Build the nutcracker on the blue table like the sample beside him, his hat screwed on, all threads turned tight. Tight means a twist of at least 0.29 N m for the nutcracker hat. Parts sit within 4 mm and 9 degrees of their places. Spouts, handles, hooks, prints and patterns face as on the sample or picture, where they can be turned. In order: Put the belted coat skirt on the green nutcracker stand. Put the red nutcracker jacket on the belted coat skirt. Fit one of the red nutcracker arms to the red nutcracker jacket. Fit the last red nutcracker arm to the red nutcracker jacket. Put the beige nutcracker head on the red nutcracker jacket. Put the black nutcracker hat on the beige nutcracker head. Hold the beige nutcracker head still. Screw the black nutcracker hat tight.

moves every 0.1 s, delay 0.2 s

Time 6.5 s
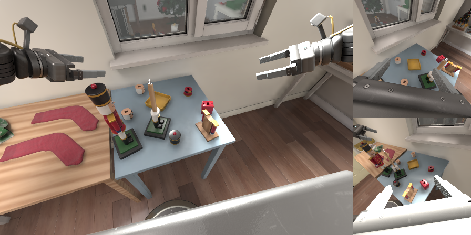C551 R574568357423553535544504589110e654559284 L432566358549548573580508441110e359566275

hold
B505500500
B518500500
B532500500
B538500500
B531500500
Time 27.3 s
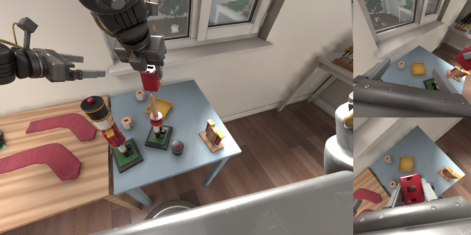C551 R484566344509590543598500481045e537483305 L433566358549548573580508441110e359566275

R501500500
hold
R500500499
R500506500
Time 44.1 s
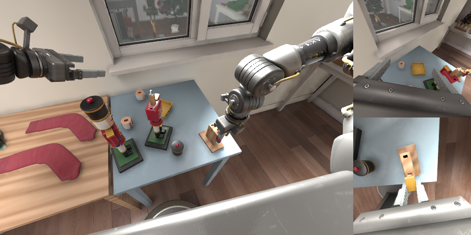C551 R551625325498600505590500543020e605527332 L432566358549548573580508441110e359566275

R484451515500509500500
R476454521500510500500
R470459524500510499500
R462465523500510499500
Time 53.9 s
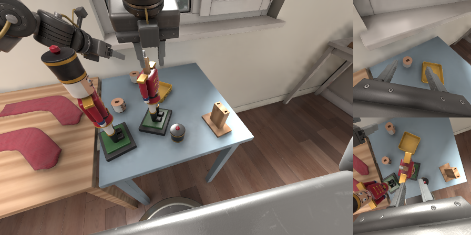C551 R489548330492594532597500525033e557474299 L441575391531564570591503458072e381549299

R515493499509483504500 L508544529494494501500
R515494500509483505500 L508543526495494501500
R514494500508484505500 L506534518496495501500
R514494498507483506500 L503525510
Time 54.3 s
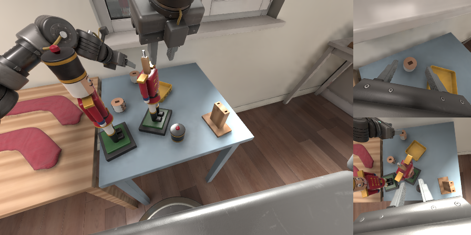C551 R495545330478589541588500548033e572473298 L445594404524570567594501465072e394555308

R514494498507483506500 L501513504499498500500
R514495498507483507500
R514495498507484507500e546520503
R515496497506484508500e547524502
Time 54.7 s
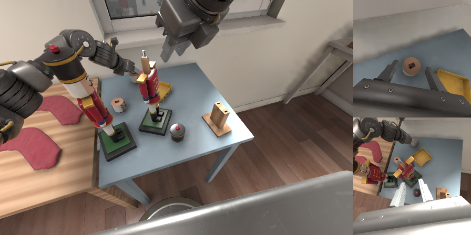C551 R501542330461581543574500568033e590478300 L446605410520573565595500470072e402559311

R514497497506483508500
R514499497505483508500
R512502498504486507500
R508504498503489506500
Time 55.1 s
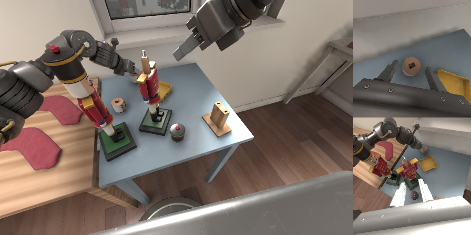C551 R507541329442571539555499584033e610488302 L446605410520573565596500470072e402559311

R503503498502493504500
hold
hold
hold
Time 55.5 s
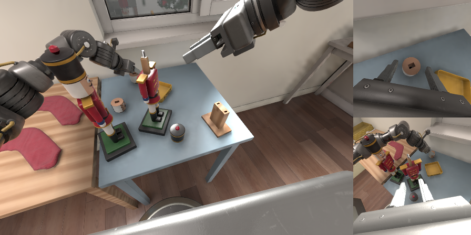C551 R510542328430564531540499591033e621500303 L446605410520573565595500470072e402559311

hold
hold
L501506503500500500493
L502513505
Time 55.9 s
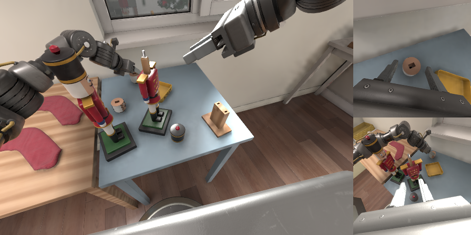C551 R511542328430564531540499592033e622500304 L446605410520573565595500470072e402559311

L503520508
L503522509
L503521508
L501515506
